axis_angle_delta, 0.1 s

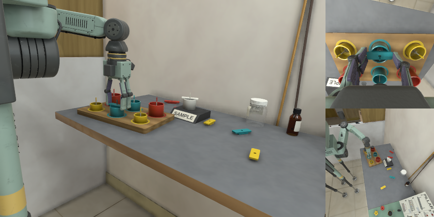R 523 13 64, 0 0 -100, -4 100 0, 65. Base. Camera -43 -545 273, 81 52 -27, 55 -83 6

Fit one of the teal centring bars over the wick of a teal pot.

position: 0.0 0.0 -0.1; rotation: 0.99 0.13 -0.03 0.1; gripper: 7.7
base: 0.0 0.0 0.0
